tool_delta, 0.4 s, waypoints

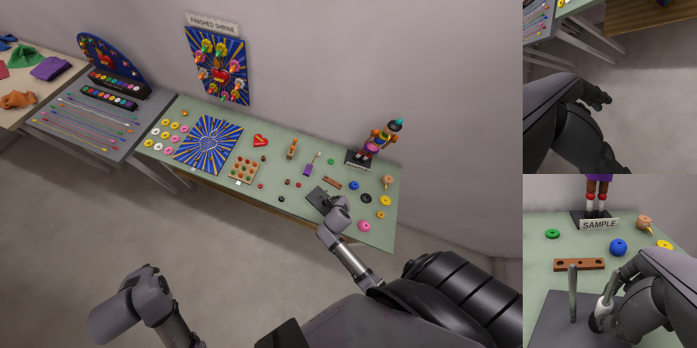R 327 818 222, -20 93 32, 91 5 40, 5, tips 14 33 124, 22 61 125, 5 45 63, -12 43 56, -28 40 50. L -345 661 -111, -8 90 -43, 42 -36 -83, 96, tips 15 12 123, 26 -105 124, 5 -106 125, -16 -106 122, -40 -102 103. Base. Head -28 66. Camera 887, 0 91 41, 100 0 0

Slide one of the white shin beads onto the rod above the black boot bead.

R497501507500500500495t503511497i499489496m500500500r500500500l500499501 L500500500t500500500 B500500500
